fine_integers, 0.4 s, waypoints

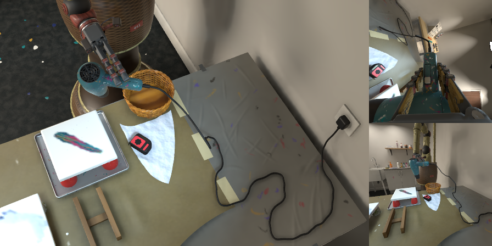R 493 -277 330, 96 -14 -24, 21 -23 95, 39. Base. Camera 1131 -662 1370, -34 36 -87, 66 75 5
49258,-27652,33017,16088,11378,11156,3932,0,0,0

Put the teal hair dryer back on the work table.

54680,-14606,29933,20390,9015,10258,2982,-9,8,1
